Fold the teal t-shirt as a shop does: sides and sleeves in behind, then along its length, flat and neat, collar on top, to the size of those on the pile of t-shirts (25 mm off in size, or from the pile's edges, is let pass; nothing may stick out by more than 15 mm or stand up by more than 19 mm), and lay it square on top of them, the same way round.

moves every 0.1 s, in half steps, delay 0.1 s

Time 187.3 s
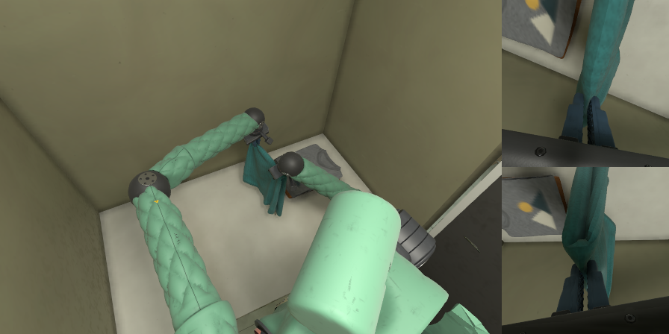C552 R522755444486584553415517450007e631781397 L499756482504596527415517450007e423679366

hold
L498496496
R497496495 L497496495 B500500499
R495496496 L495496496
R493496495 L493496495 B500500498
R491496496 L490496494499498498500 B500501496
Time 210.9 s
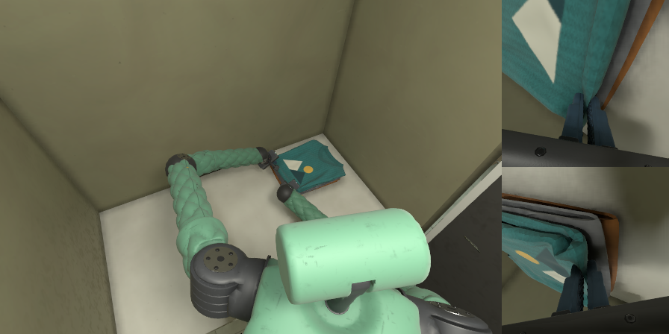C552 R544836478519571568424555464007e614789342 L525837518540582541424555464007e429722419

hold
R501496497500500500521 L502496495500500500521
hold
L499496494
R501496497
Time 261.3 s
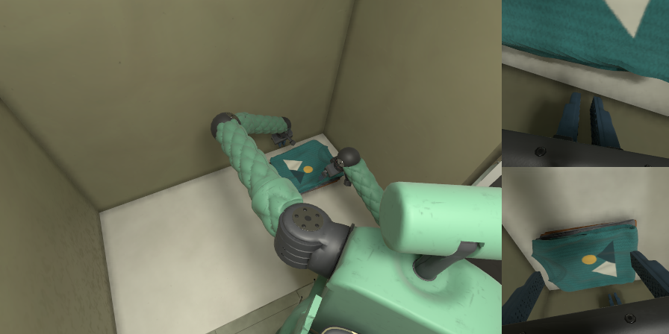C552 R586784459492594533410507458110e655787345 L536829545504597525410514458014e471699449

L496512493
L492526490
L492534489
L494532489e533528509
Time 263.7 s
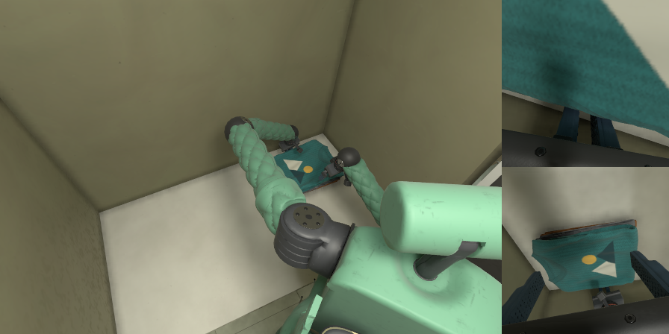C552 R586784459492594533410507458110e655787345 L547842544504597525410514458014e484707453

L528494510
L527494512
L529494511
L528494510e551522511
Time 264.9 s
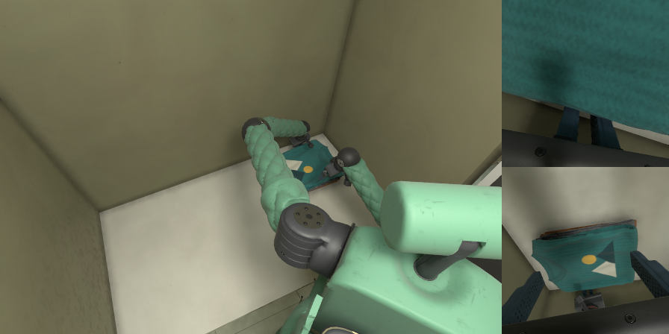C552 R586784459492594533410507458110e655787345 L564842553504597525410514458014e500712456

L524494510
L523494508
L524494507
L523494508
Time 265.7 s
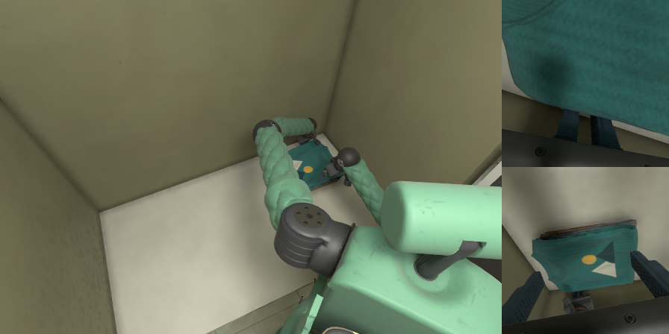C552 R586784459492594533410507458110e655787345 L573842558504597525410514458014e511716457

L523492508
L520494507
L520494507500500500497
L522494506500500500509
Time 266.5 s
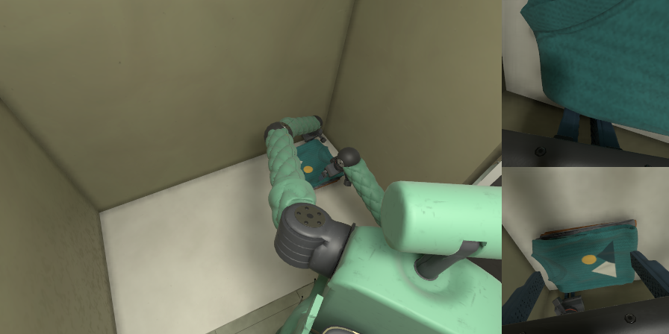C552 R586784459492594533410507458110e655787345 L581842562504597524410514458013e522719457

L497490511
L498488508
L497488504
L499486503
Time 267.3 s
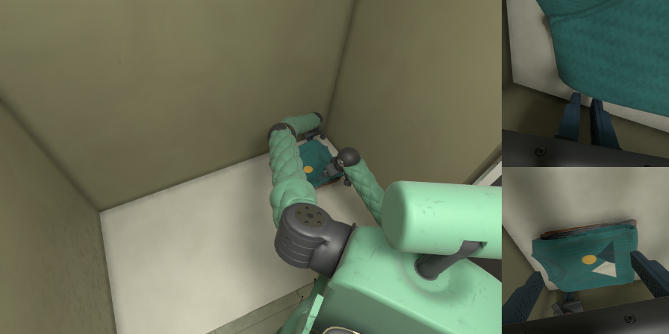C552 R586784459492594533410507458110e655787345 L581840566504597524410514458013e524720457

L497458495
L496458493e512492505
L498458492
L496458489
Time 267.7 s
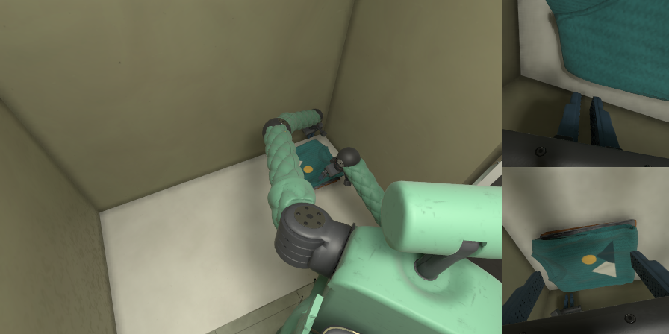C552 R586784459492594533410507458110e655787345 L581833565504597525410514458013e519714458

L494460485
L492460482
L490460478
L488458474
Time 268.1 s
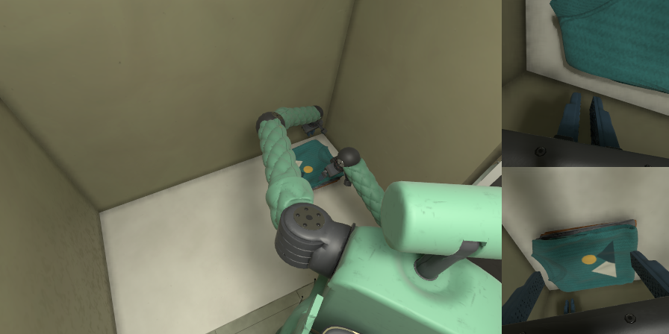C552 R586784459492594533410507458110e655787345 L579826563504597525410514458013e512707460

L486458471e486482503
L488460474
L495472482
L497488490
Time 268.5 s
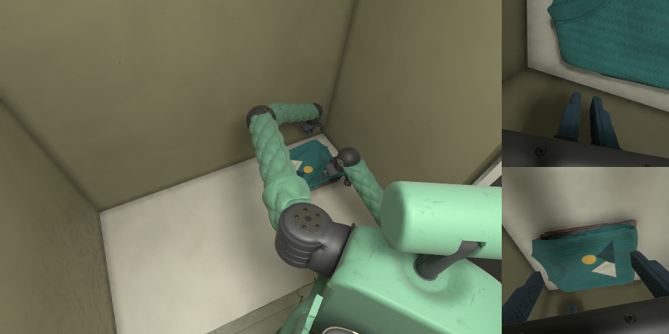C552 R586784459492594533410507458110e655787345 L577819559504597525410514458013e504699460

hold
hold
L481496483498500501522
L461496467496500502500
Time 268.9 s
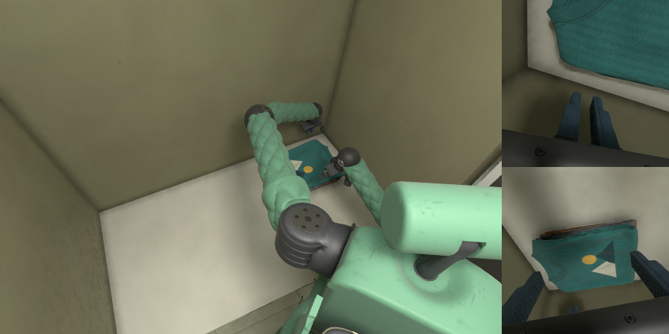C552 R586784459492594533410507458110e655787345 L576817558504597525410514458013e502699460

L451494461496500502500
L455494463496500502500
L456498465494500501500
L458500466494500501500e483504494
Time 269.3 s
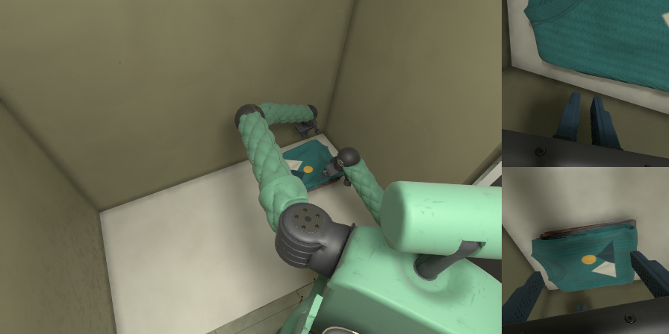C552 R586784459492594534410507458110e655787345 L567817552502597522410512457025e492697458

L459500468495500503500
L462498468495500503500
L459500468495500503500
L462500468
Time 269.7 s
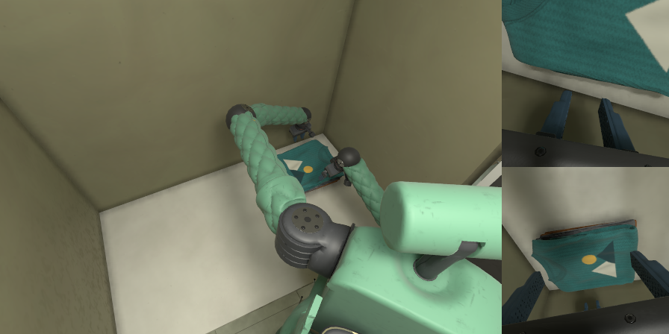C552 R586784459492594533410507458110e655787345 L558818545501598518410509457035e484695455

L461500471496500502500
L466500471494502501500
L467500473e495508498
L469502473496500502500
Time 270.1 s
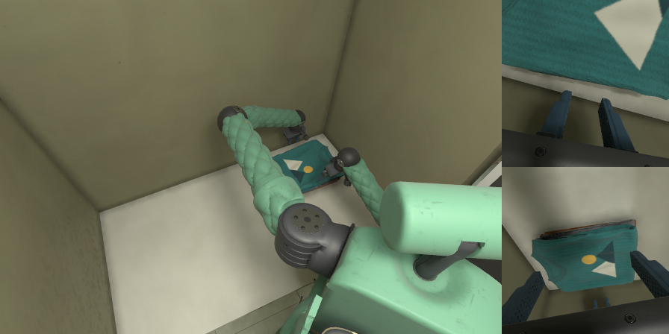C552 R586784459492594533410507458110e655787345 L550819540500599515410507457035e477694453

L469502476496500502500
L465506474494500501500
L467508473494500501500
L467510473495500503500
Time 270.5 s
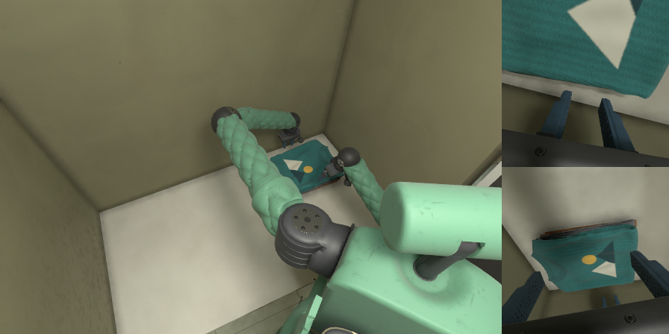C552 R586784459492594533410507458110e655787345 L543820535499599512410505458035e472693450

L468514474495500503500
L471516477
L472518479496500502500
L476518481496500502500e510512501
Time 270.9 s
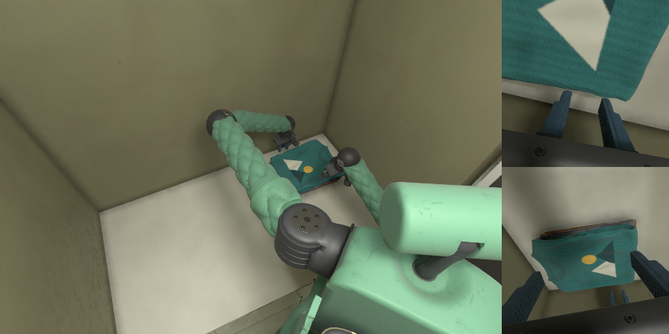C552 R586784459492594533410507458110e655787345 L536824531498600509410502457035e468695448

L483516486
L491514491498500501500
L492516490
L497514495
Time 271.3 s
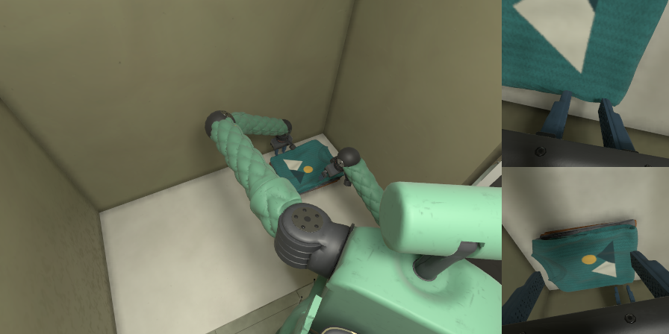C552 R586784459492594533410507458110e655787345 L533828528497600507410500457035e467696448

L498512496
L500514496
L500514496
L501512497
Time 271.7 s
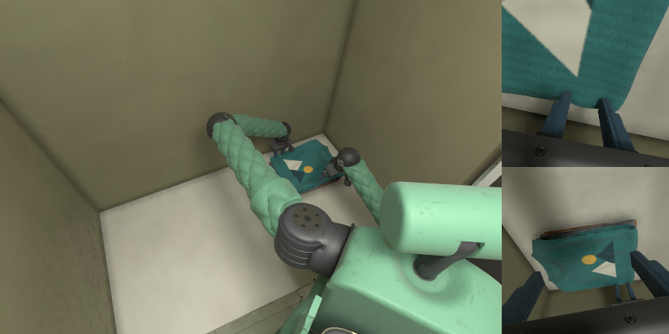C552 R586784459492594533410507458110e655787345 L532832528497600506410500457035e468698448

L501512497
L500514496
L500514496
L500512496
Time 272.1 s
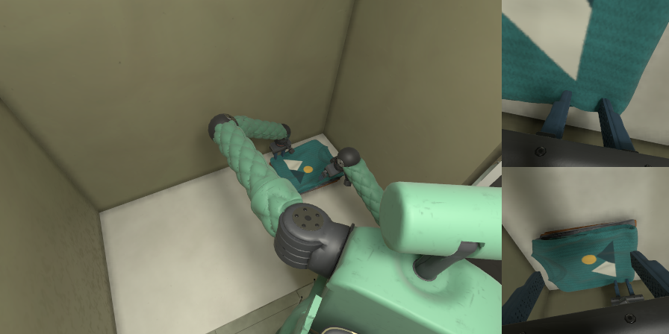C552 R586784459492594533410507458110e655787345 L532836528497600506410500457035e469700448

L501506497
hold
hold
L501496497
L501486497
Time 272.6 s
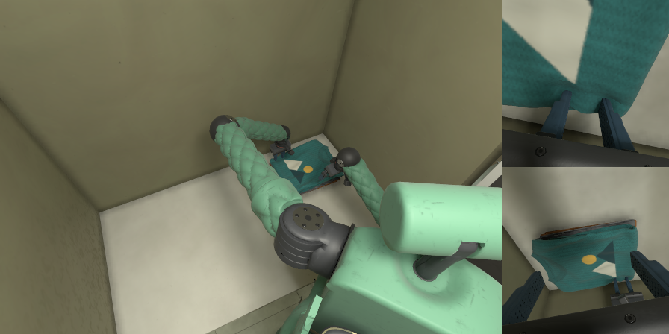C552 R586784459492594533410507458110e655787345 L532838528497600506409500457035e470701448

L501476497
L501470497e506496503
L500466496e507492505
L500466496
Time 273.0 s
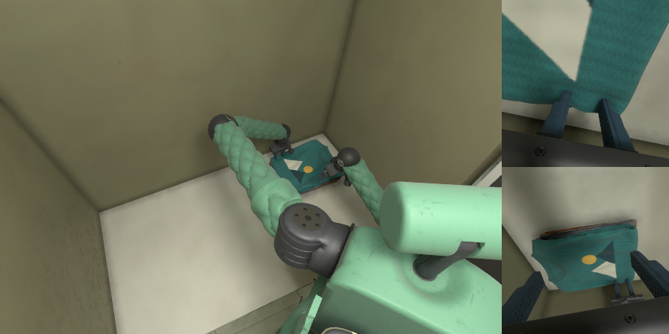C552 R586784459492594533410507458110e655787345 L532835528497600506410500457035e469699448

L501466497
L501470497
L501472497
L500480496
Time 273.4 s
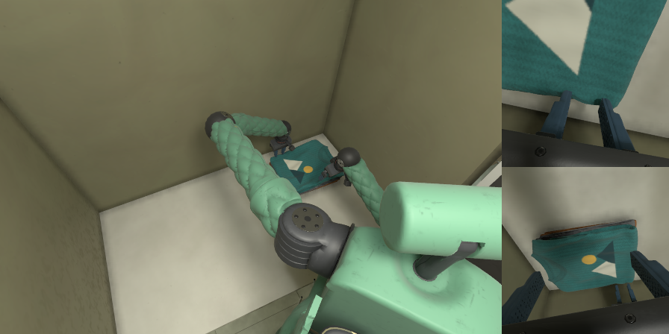C552 R586784459492594533410507458110e655787345 L532829528497600507410500457035e466696448

hold
L501494497
hold
L501492497500500500540
L499476489500506500540
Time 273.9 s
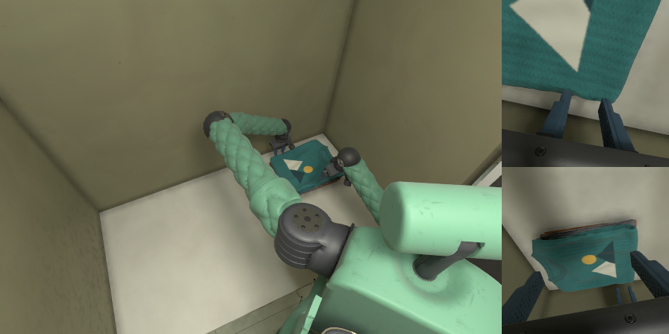C552 R586784459492594533410507458110e655787345 L532827528497600506410500457035e465695447

L495456482500512500540
L491446480499514498540e482480492
L490448478499514498540
L493448479500516500534
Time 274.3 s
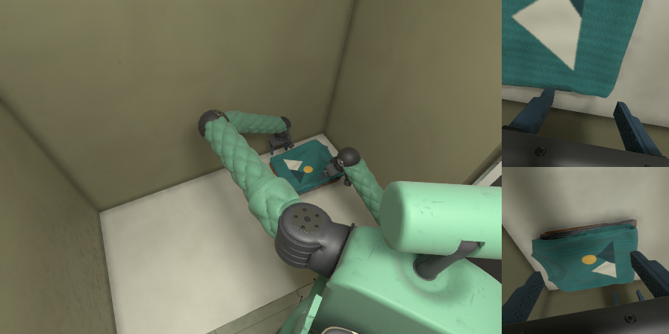C552 R586784459492594533410507458110e655787345 L530820525498600506407500464075e460691445

L492450477498518501500
L492450477498518501500
L491452475497518499500
L492452477499520498500
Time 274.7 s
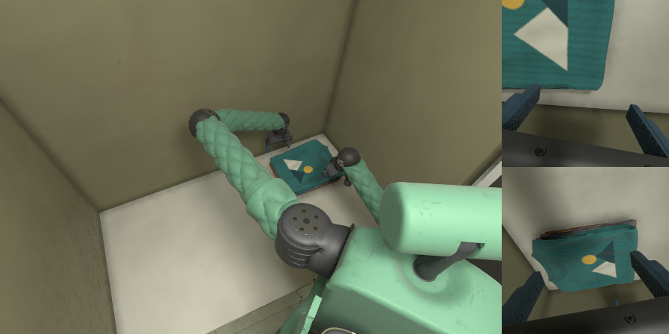C552 R586784459492594533410507458110e655787345 L529811522499600506403500474109e453687441

L489450476500522500500
L490452474500522500500e486486492
L492454473500522500500
L491454475500522500500
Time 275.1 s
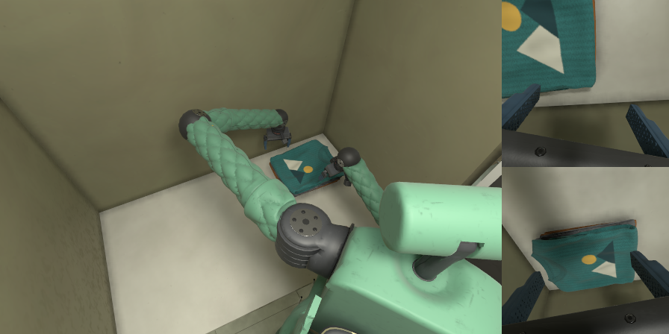C552 R586784459492594533410507458110e655787345 L526801517500600506400501491109e446683436

L490454474497524499500
L490456474497524499500
L491454471500524500500
L490454469500526500500
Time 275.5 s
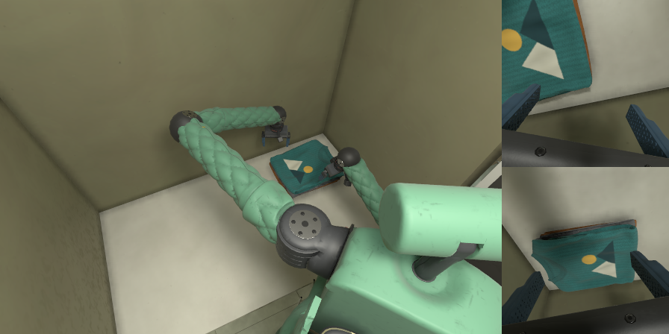C552 R586784459492594533410507458110e655787346 L524792512502600505400501508109e440680431

L491456471500526500500
L489456472500528500500
L490456469500528500500
L490458469500528500500e485492485
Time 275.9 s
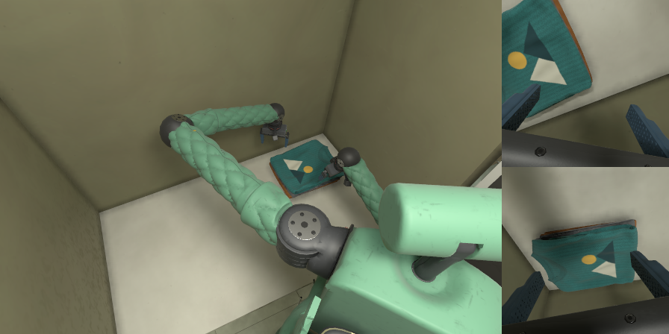C552 R586784459492594533410507458110e655787346 L522783506503600505404501527109e433679425

L490456469500530500500e484490484
L490458469502530499500
L489460467502530499500
L487458468500532500500
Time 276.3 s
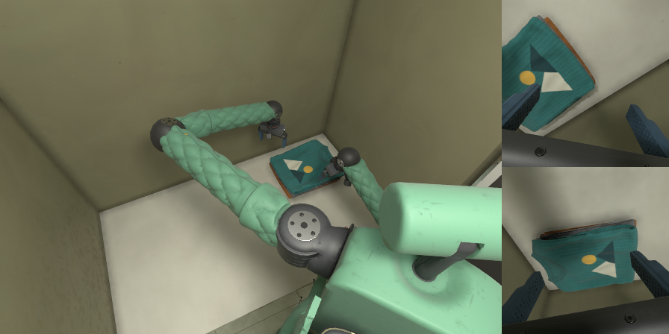C552 R586784459492594533410507458110e655787345 L519775500504600505412501547109e427677419

L489458467500534500500
L488460466500534500500
L488460466502534499500
L488462466502534499500
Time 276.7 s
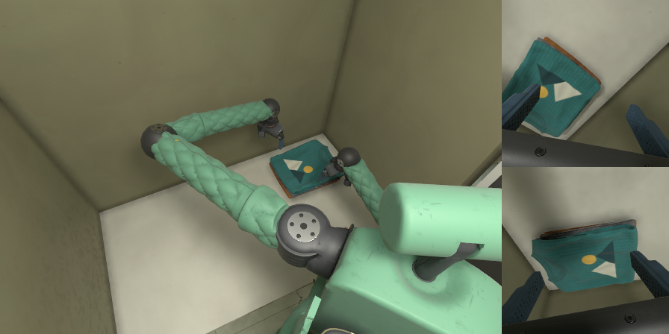C552 R586784459492594533410507458110e655787345 L516767494506600504426501567109e421677411

L487462464502534499500
L490462465502536499500
L488464466502534499500
L494476476500522500500
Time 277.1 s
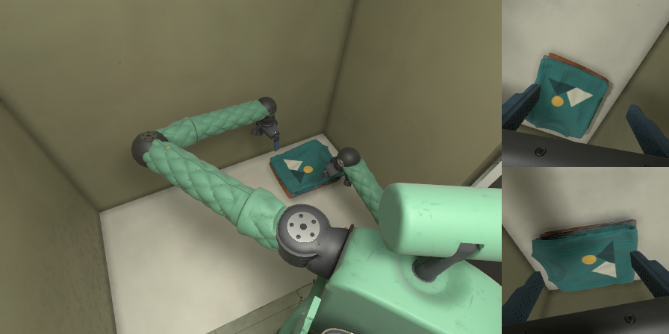C552 R586784459492594533410507458110e655787345 L513759487507600504445500584109e416678404

hold
L503498496500502500500
hold
hold
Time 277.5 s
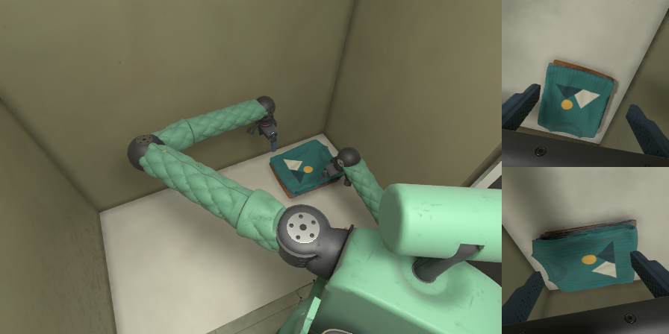C552 R586784459492594533410507458110e655787345 L513757485508600504454500589109e414678401

R511518512497500499460
R521538530493500499460
R526548538490500499460
R523546538490500499460
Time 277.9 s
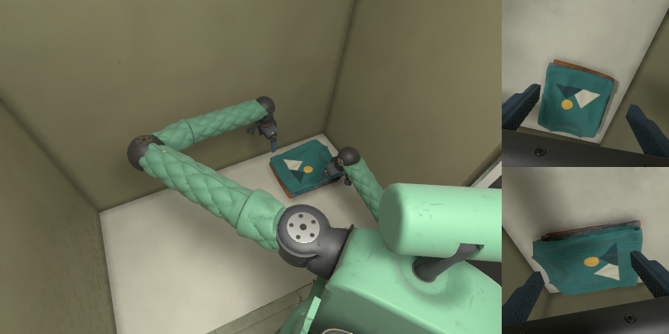C552 R588789462492595531410506457102e655786346 L512757485508600504454500589109e414678401

R524544535492500498460
R523542533492502498468
R519540531493502499500
R518540529493500499500
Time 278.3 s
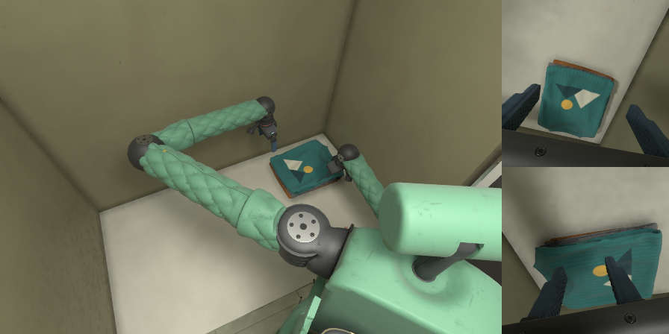C552 R593799470494597524410505457039e655783350 L513757485508600504454500589109e414678401

R518540529495500498500
R517536527494500497500
R514536526495500498500
R512534526495500498500
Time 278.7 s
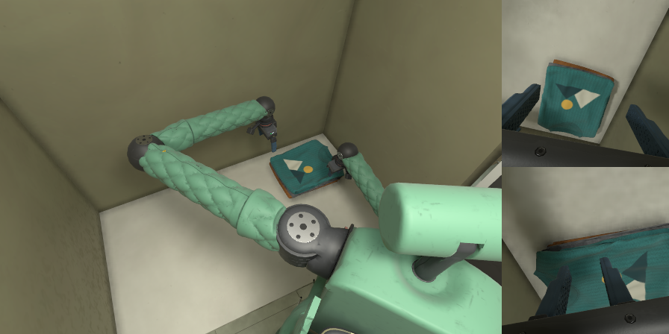C552 R597808477495598519410503457038e654780354 L512757485508600504454500589109e414678401

R510532522495500498500
R510530522495500498500
R510530522495500498500
R507530521495500498500
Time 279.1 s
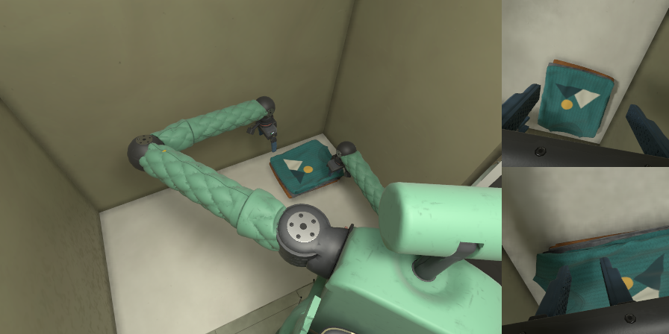C552 R599815482495599515410502457038e651777359 L513757485508600504454500589109e414678401

R507528521495500498500
R509526520495500498500
R505524518495500498500
R503522514496500500500
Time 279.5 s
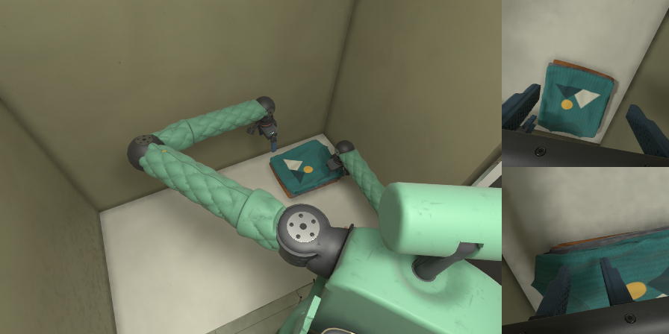C552 R601823488497600509410501457038e648773364 L512757485508600504454500589109e414678401

R504520511
R504518507
R501516502500500500500
R501514497
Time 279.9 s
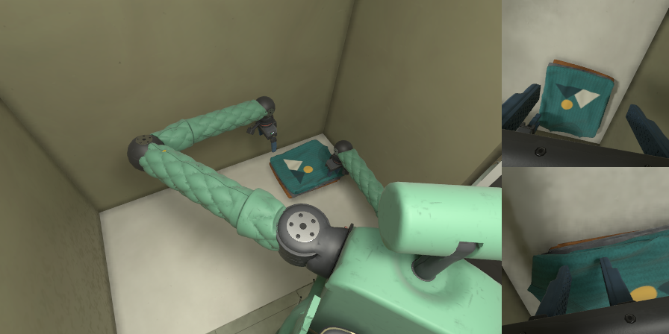C552 R601828491497600507410500457038e646771366 L512757485508600504454500589109e414678401

R501514497
R501512497
R501510497
R501510497
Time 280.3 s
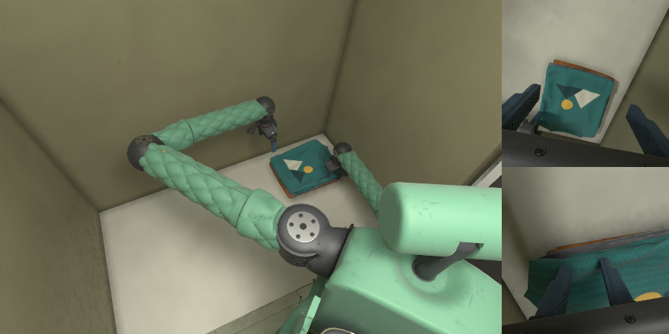C552 R601832491497600507410500457038e644770367 L512757485508600504454500589109e414678401

R501508497
R501504497
R503502496
R503498496
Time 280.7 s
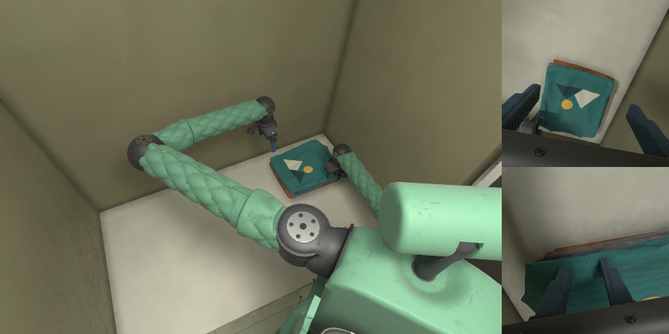C552 R601834491497600507410500457038e644771367 L512757485508600504454500589109e414678401

R501490497
R500484496
R500480496
R502478495
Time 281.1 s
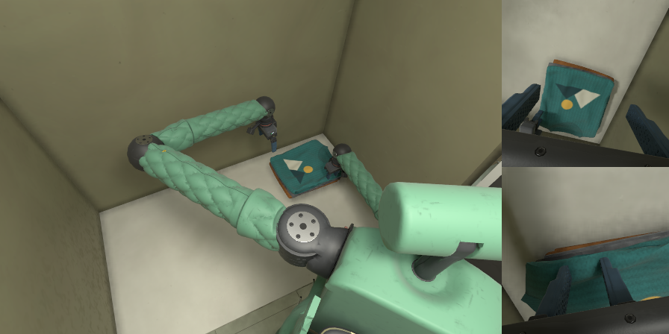C552 R601834491497600507410500457038e644771366 L513757485508600504454500589109e414678401

R502476495
R502476495
R500476491
R499474487503502501500
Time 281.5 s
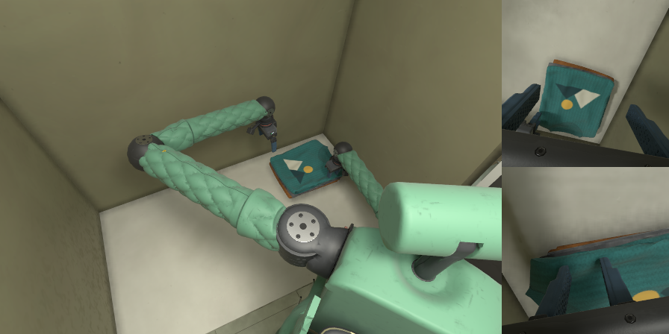C552 R601830490497600507410500457038e645771366 L512757485508600504454500589109e414678401

R501474481504502503500
R502474478504500503500
R502482483
hold
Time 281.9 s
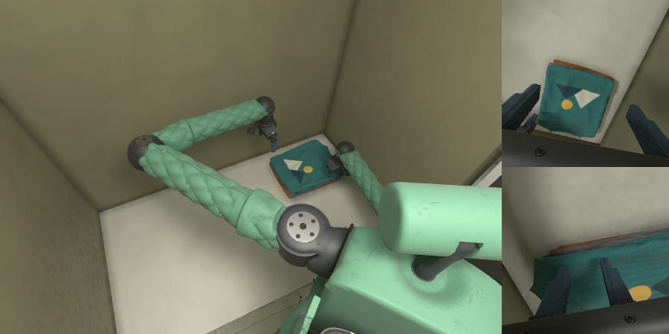C552 R601825487496600509409500458038e648774363 L512757485508600504454500589109e414678401

L501496497
hold
R501494497503500501540
R496482489503500501540
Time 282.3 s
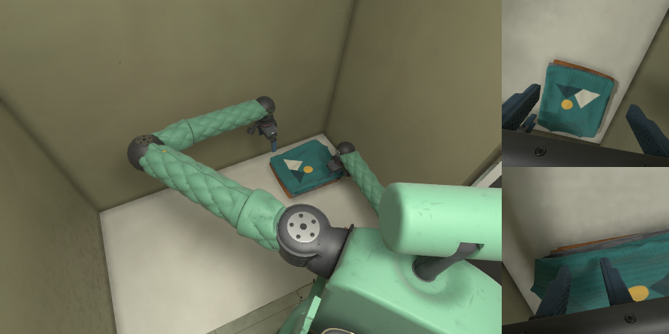C552 R601824487496599509410500457038e648774362 L512757485508600504454500589109e414678401

R493470479505500502540
R490462474505500502540
R492462473505500502537
R490462474505500502500
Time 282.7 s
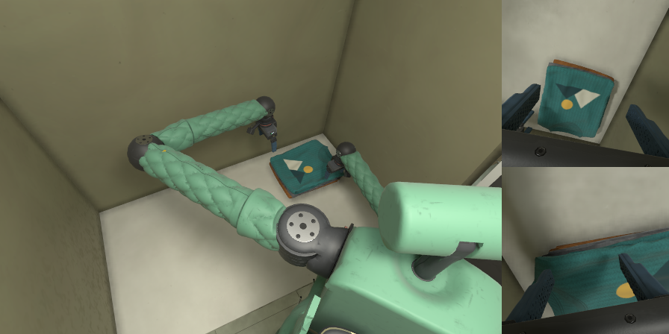C552 R600820484495599512410500457083e650777359 L513757485508600504454500589109e414678401

R488462474505500502500
R487462473505500502500e505502497
R487462473505500502500
R488460470505500502500
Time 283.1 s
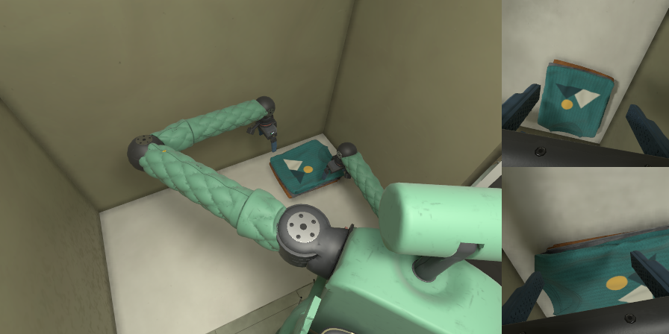C552 R597812479494598517409502458110e652780355 L512757485508600504454500589109e414678401

R485460469505500502500
R486460471507498501500
R486460471508500502500
R486458471508500502500
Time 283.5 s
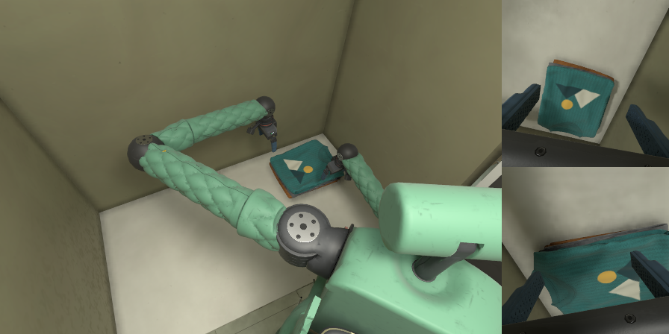C552 R594804473493597521410503457110e654782352 L513757485508600504454500589109e414678401

R485460469507500501500
R485458469507500501500
R483456468507500501500
R483458468507498501500
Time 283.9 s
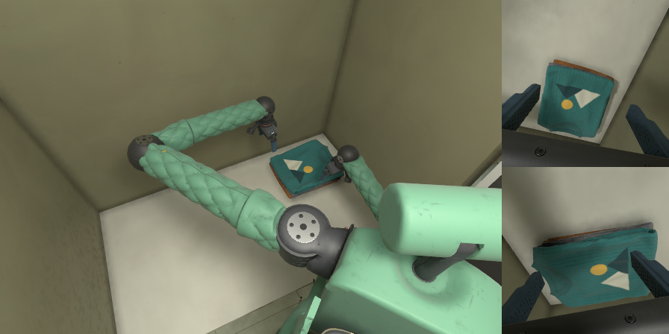C552 R591797468492596526410504458110e655785348 L513757485508600504454500589109e414678401

R482456467507498501500
R483456466507500501500
R483458468507500501500
R490476478
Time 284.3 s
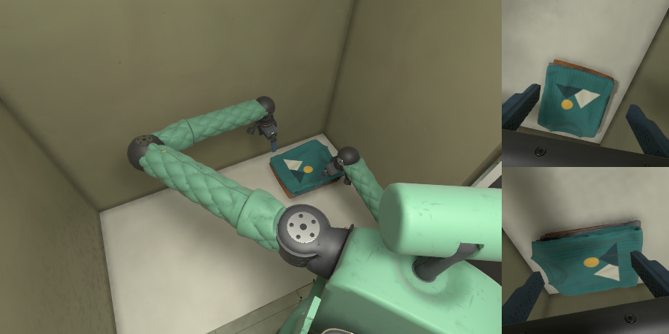C552 R587787461492594532410507457110e655786346 L513757485508600504454500589109e414678401

R497490490
hold
hold
hold
